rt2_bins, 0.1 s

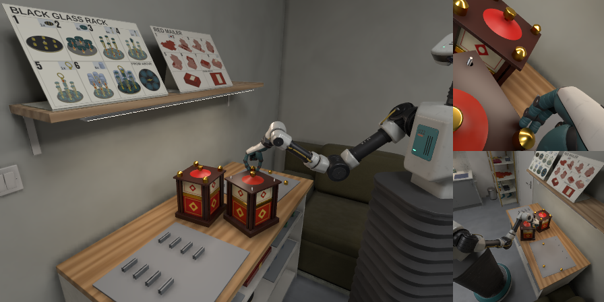R 592 -353 237, -1 0 -100, 86 -51 -1, 29, tips 15 25 124, 24 68 125, 6 69 125, -10 41 62, -22 39 57. Base. Camera 790 782 724, -5 -94 -33, -100 6 0

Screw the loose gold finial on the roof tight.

0 128 128 128 128 129 170 179 128 128 128 128 128 128 128 128 128 128 128 129 128 128 129 128 128 128
